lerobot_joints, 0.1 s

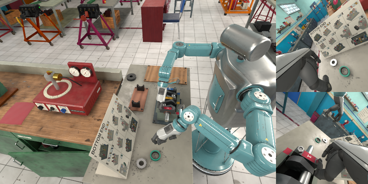R joints 101 8 -92 81 92 -52 1, 504 105 142, 0 0 -100, 32 95 0, 12, tips 17 27 106, 18 66 108, 6 43 74. L joints 103 74 -81 114 66 -82 58, 508 384 202, 0 0 -100, -95 -31 0, 31, tips 16 -15 108, 16 -79 109, 6 -44 74. Torso joints 287. Base. Camera 561 781 938, 9 -71 -70, -100 -6 -7
{"right_j1.pos": 101.4, "right_j2.pos": 8.1, "right_j3.pos": -91.9, "right_j4.pos": 80.6, "right_j5.pos": 92.4, "right_j6.pos": -52.2, "right_j7.pos": 1.5, "right_grip.pos": 13, "right_thumb_x.pos": 17.0, "right_thumb_y.pos": 27.4, "right_thumb_z.pos": 106.0, "right_index_x.pos": 17.5, "right_index_y.pos": 66.3, "right_index_z.pos": 107.7, "right_middle_x.pos": 6.0, "right_middle_y.pos": 43.4, "right_middle_z.pos": 74.0, "left_j1.pos": 103.2, "left_j2.pos": 74.1, "left_j3.pos": -81.3, "left_j4.pos": 114.2, "left_j5.pos": 65.6, "left_j6.pos": -82.1, "left_j7.pos": 58.1, "left_grip.pos": 33, "left_thumb_x.pos": 16.0, "left_thumb_y.pos": -15.0, "left_thumb_z.pos": 107.8, "left_index_x.pos": 15.9, "left_index_y.pos": -79.1, "left_index_z.pos": 108.6, "left_middle_x.pos": 6.2, "left_middle_y.pos": -43.5, "left_middle_z.pos": 74.2, "t1.pos": 287.1, "forward.pos": 0.0, "left.pos": 0.0, "turn_left.pos": 0.0}

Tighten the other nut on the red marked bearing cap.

{"right_j1.pos": 100.4, "right_j2.pos": 8.3, "right_j3.pos": -92.4, "right_j4.pos": 80.9, "right_j5.pos": 91.4, "right_j6.pos": -51.4, "right_j7.pos": 1.6, "right_grip.pos": 11, "right_thumb_x.pos": 17.0, "right_thumb_y.pos": 29.4, "right_thumb_z.pos": 106.0, "right_index_x.pos": 17.5, "right_index_y.pos": 63.3, "right_index_z.pos": 107.7, "right_middle_x.pos": 5.7, "right_middle_y.pos": 43.3, "right_middle_z.pos": 73.3, "left_j1.pos": 103.2, "left_j2.pos": 74.1, "left_j3.pos": -81.3, "left_j4.pos": 114.2, "left_j5.pos": 65.6, "left_j6.pos": -82.1, "left_j7.pos": 58.1, "left_grip.pos": 32, "left_thumb_x.pos": 16.0, "left_thumb_y.pos": -14.9, "left_thumb_z.pos": 107.9, "left_index_x.pos": 15.6, "left_index_y.pos": -78.6, "left_index_z.pos": 108.8, "left_middle_x.pos": 6.2, "left_middle_y.pos": -43.5, "left_middle_z.pos": 74.1, "t1.pos": 287.1, "forward.pos": 0.0, "left.pos": 0.0, "turn_left.pos": 0.0}
